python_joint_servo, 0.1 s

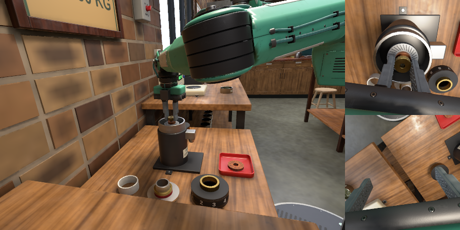R joints 107 17 -79 110 111 -99 96, 424 20 467, 0 0 -100, 0 100 0, 110. L joints 70 64 -78 106 80 -86 144, 547 376 196, 1 0 -100, -98 -22 -1, 27. Torso joints 695. Camera 119 901 429, 59 -74 -32, -79 -61 -6
right.servo_j([1.873, 0.295, -1.385, 1.918, 1.939, -1.720, 1.679])
right.gripper.move(0.110)
left.servo_j([1.224, 1.123, -1.367, 1.852, 1.391, -1.499, 2.508])
left.gripper.move(0.027)
torso.move(0.695)

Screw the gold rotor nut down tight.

right.servo_j([1.872, 0.295, -1.385, 1.920, 1.938, -1.720, 1.680])
left.servo_j([1.255, 1.127, -1.408, 1.851, 1.405, -1.482, 2.012])
left.gripper.move(0.000)
